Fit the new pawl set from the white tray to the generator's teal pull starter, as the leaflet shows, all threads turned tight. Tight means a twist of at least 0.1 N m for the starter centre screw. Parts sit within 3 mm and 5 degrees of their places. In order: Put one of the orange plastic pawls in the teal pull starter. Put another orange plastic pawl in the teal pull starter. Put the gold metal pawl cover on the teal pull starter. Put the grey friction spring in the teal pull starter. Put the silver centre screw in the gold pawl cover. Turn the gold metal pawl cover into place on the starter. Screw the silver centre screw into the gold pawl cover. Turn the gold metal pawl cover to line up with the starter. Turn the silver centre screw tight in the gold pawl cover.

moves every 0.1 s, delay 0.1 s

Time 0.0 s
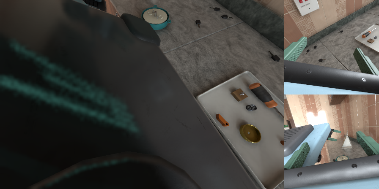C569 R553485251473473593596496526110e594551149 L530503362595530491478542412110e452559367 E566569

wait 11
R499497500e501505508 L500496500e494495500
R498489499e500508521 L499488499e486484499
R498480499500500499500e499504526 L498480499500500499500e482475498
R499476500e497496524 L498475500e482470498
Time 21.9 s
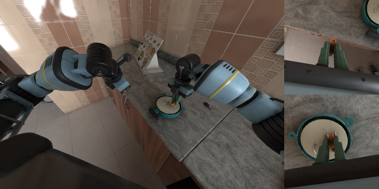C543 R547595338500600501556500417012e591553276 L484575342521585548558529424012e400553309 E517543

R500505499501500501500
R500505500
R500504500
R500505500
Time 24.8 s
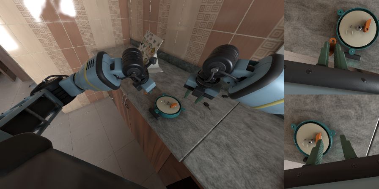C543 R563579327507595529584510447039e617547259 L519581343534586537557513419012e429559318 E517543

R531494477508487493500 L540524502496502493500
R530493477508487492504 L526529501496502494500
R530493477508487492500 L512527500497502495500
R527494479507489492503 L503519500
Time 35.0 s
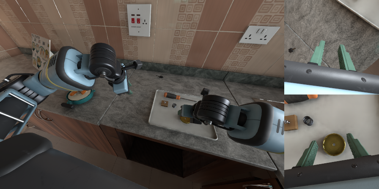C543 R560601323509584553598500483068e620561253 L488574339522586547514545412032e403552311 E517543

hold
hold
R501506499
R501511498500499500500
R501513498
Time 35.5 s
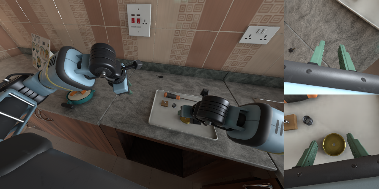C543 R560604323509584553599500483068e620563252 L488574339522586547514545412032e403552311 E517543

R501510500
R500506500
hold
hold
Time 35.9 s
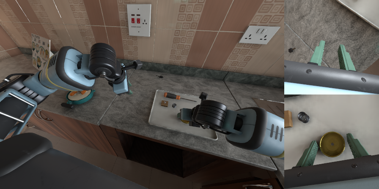C543 R560606323509584553599500483068e620564252 L488574339522586547514545412032e403552311 E517543

R500500500500500500460
R500500500500500500460
R500500500500500500460
R500500500500500500490
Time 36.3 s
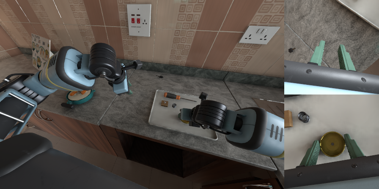C543 R560606323509584553599500483057e620564252 L488574339522586547514545412032e403552311 E517543

R500499500500500500490 L502500500
R500493500500500500490 L512503501498501498500
R500485501 L524506502496502496500
R500474501500501500500 L537509503494502495500
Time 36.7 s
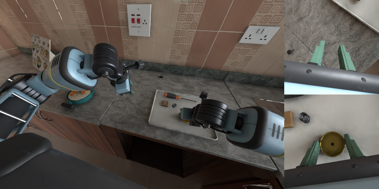C543 R560603323509584553599500483057e621563252 L493576340525586544514542410032e406553312 E517543

R502466499499502500500e501480505 L546510503493502494500
R511462495499504500500 L549511503492503493500
R522464490499505500500 L548511503492503492500
R533472485499505500500 L549511503493503492500e533507506
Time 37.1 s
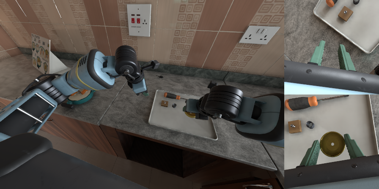C543 R565588320512585552598500478057e623555251 L513580341535588532514529405032e421558316 E517543

R540480481499505500500 L549510503493503492500
R544484480499505500500 L549510503493503492500
R544484480499505500500 L549510503492502492500
R543484480499505500500e521488461 L548512503492502492500
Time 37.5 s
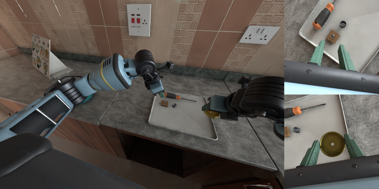C543 R583580312515585550596500471057e633550237 L534585342546587521513516402032e437561318 E517543

R542485480500505500500 L545515503492503492500
R536487483500504500500 L536522502493503492500
R528491487499503500500 L525527501493503493500
R515494494 L513526501495502494500
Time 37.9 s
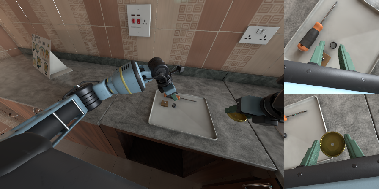C543 R598575305518586549594500466057e639547223 L550594343555583509510504401032e448567316 E517543

R505497498500501500500 L505521500497501495500
L501512500
L499504500499500499500
hold
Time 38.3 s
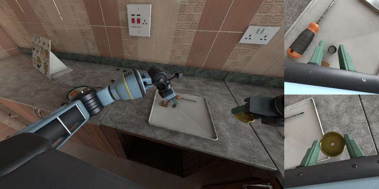C543 R600574304518586548594500465057e639547222 L552600343559581505509500400032e448571314 E517543

hold
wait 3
L500500501
hold
hold
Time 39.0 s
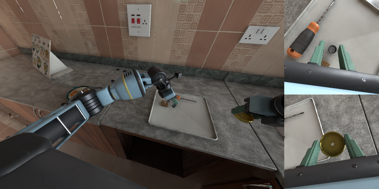C543 R600574304518586548594500465057e639547222 L551600343559581505509500400032e448571314 E517543

hold
L501503498
L502507496
L503511495
L503511496
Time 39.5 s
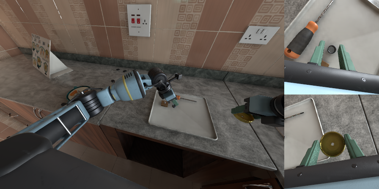C543 R600574304518586548594500465057e639547222 L552602342559581505509500400032e448573314 E517543

L502509498
L500507500
L500504500
L500502500
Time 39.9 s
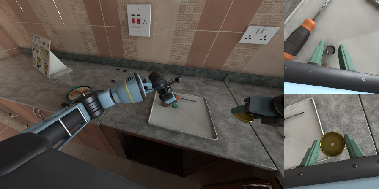C543 R600574304518586548594500465057e639547222 L553605341559581505509500400032e448574313 E517543

hold
L500500500501500500468
hold
hold
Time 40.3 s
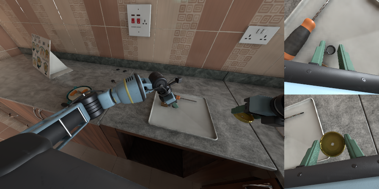C543 R600574304518586548594500465057e639547222 L553605341559580506509501400022e448574313 E517543

hold
L500496500
L500489500
L499478500499497501500
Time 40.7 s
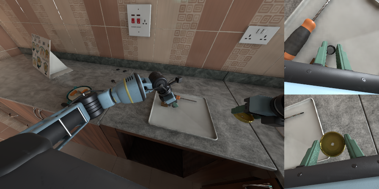C543 R600574304518586548594500465057e639547222 L553603341559581506509501400021e448573314 E517543

L499467501498493503500
L494463501498488504500
R500500500 L484467500497484505500
L471475500497482505500
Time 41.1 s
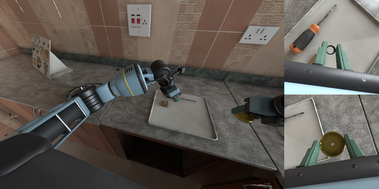C543 R600575305518586548594500465057e639547222 L549589341553584513526498403021e448565316 E517543

L460483499498482504500
L453489498499481503500
L451491498499481503500
L451491498499481503500
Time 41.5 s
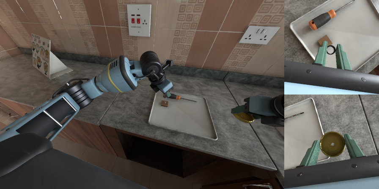C543 R600575305518586548594500465057e639547222 L531583341544586525552498414021e434563317 E517543

R500500500 L451491498499481503500
L451491498500481502500
L451490498500481501500
L451490498501480500500
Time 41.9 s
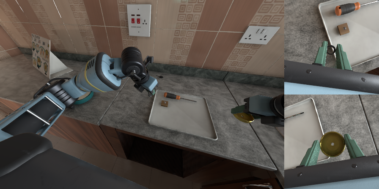C543 R600575305518586548594500465057e639547222 L510579340533587536574500432021e420561316 E517543

L451490498501480500500
L455492498502483500500
L463493498502486499500
L475495499501490499500
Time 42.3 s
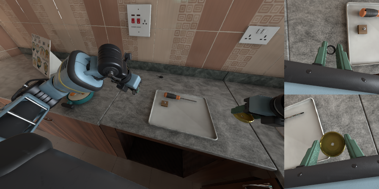C543 R600575305518586548594500465057e639547222 L491575339524585546589500453021e407559312 E517543

L489498500
hold
L501501500500500501500
hold
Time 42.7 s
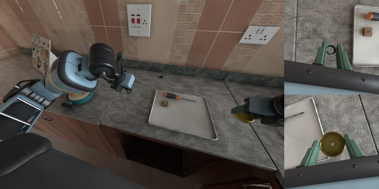C543 R600575305518586548594500465057e639547222 L488574339522585547590500457021e405559311 E517543

hold
B501502504
B505506513
L499500501 B511513526
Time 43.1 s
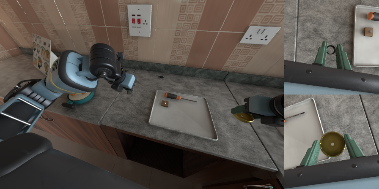C543 R599575305518585549594500465057e639547223 L488574339522585547590501457021e405559312 E517543

B516520540
B520526553
B523530562
B525534569
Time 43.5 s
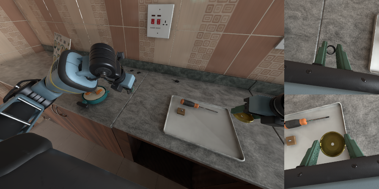C543 R599575305518586548594500465057e639547222 L488574339522585547590501457021e405559311 E517543

B527536573
B527537575
B527536573
B525534569
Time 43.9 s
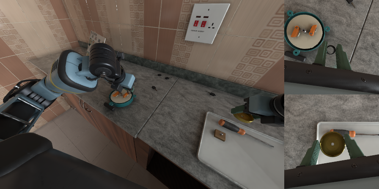C543 R600575304518586548594500465057e639547222 L488574339522585547590500457021e405559311 E517543

B522530562
B519525553
B515519541
B511513528
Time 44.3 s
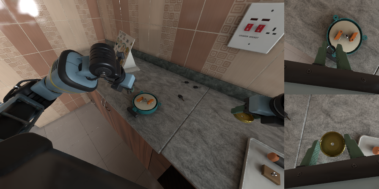C543 R600575304519586548594500465057e640547222 L488574339522585547590500457021e406559311 E517543

B505506513
hold
hold
hold
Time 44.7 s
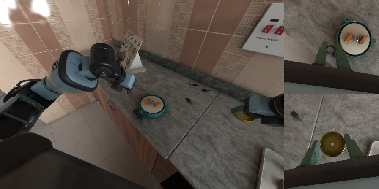C543 R600575305518586548594500465057e639547222 L488574339522585547590500457021e405559311 E517543

hold
hold
hold
hold
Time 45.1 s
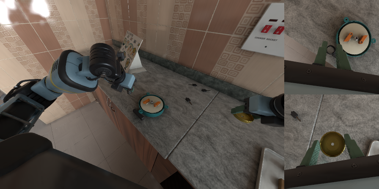C543 R600575305518586548594500465057e639547222 L488574339522585547590500457021e405559311 E517543

R495500501500496499500 L506501500499505501500
R490500504499492497500 L512503501498510501500
R485500506498488495500 L518505502497514501500
R482500507498486495500 L522506503497518501500
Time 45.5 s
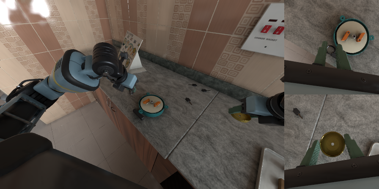C543 R596575306517586549597495475057e638547225 L492576340526587542584501446021e408559312 E517543

R480500507498485495500 L524506503498519501500
R481500506499485494500 L524506502498519501500
R481499506499485494500 L524506502498520500500
R481499507499485494500 L523505502499520499500
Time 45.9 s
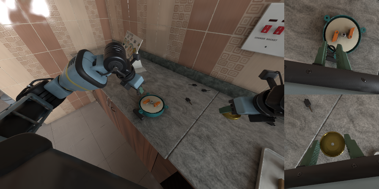C543 R587575309513585550599486497057e636547231 L503578341535589530565499424021e413561314 E517543

R480500507499484494500 L522506502500519498500
R480501507499485495500 L522507502500519498500
R484500506499487496500 L520508502500519497500
R488499504499490496500 L518509501500519497500
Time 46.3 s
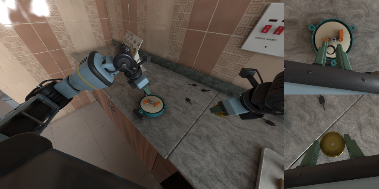C543 R580575312509585551596479519057e633547237 L512581341545588517540498409021e418563315 E517543

R493499502 L514512500501519496500
L512514500502519495500
R500500500 L509516500502519495500
L507516499503518495500
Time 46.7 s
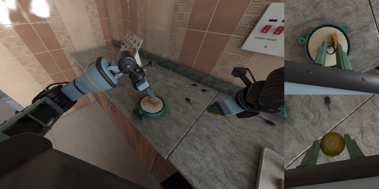C543 R578575312509585551594477523057e633547239 L518587341553584505513498401021e420567314 E517543

R500500500500499500500 L504516499503515495500
L502513499502511495500
L500508500501506497500
hold
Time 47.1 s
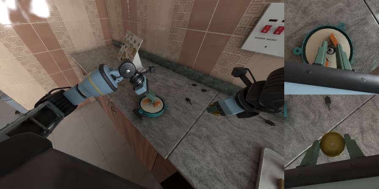C543 R578575312508585551594477524057e633547238 L519592341559581498496501400021e419571312 E517543

hold
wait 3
R500500499 L501500499
hold
L501499499
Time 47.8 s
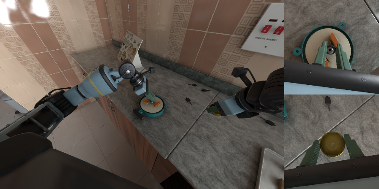C543 R578575312508585551594477524057e633547238 L519593341559581498496501400021e419572312 E517543

hold
L500500500
hold
L499501501499500500500
L499502502
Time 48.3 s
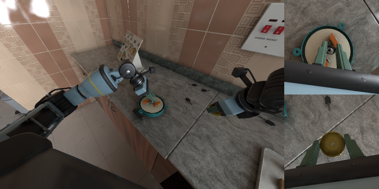C543 R578575312508585551594477524057e633547238 L519593341559581498496500400021e419571312 E517543

L499503502
L500504501
L500504500
L500504500
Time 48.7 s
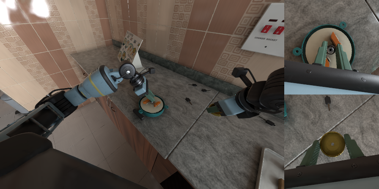C543 R578575312508585551594477524057e633547238 L519594341559581497496500400021e419572312 E517543

L500505500
L499505500
L499505500
L500505500
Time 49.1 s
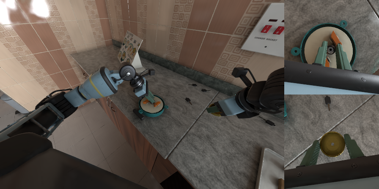C543 R578575312508585551594477524057e633547238 L519596341559581497496500400021e419573312 E517543

L500506500
L500506500
L500506501
L500506501
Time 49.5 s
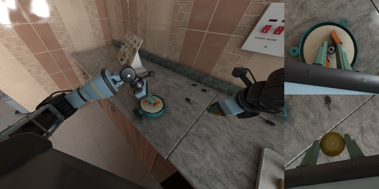C543 R578575312508585551594477524057e633547238 L519599341559581497495500400021e419574311 E517543

hold
L500500500
hold
hold
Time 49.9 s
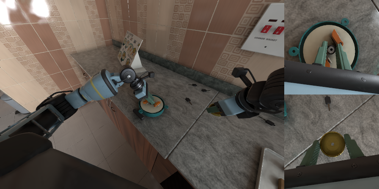C543 R578575312508585551594477524057e633547238 L519599341559581497496500400021e419574311 E517543

hold
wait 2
L500500500500500500510
L500500500500500500508
hold
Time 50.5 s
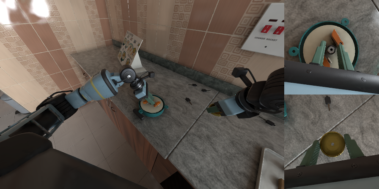C543 R578575312508585551594477524057e633547238 L519599341559581497496500400031e419574311 E517543

L500495500
L500487500
R492501504500500501500 L499477500499496501500
R480502510500499502500 L499470500498491504504
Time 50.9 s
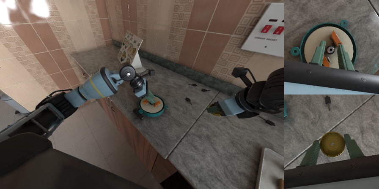C543 R577575313508585551594477524057e632547239 L519594341559581498498499400029e419572312 E517543

R467504517500499503500 L494468502497485506500
R458505522500499504500 L488471503496480507500
R453505524501499504500 L477479505496477507503
R453504524501499504500 L467488505497476507505
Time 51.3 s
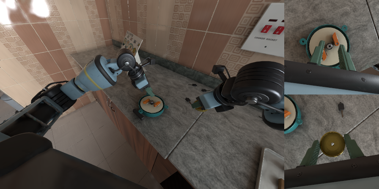C543 R560577321502586551595482525057e622549253 L513582343549587509526495403036e418564315 E517543

R453505524501499505500e468502532 L460494505498476506500
R453505524501498505500 L458496506499476505503
R453504524501498505500 L458496506499476504500
R453505524501499505500 L458496506500476503500
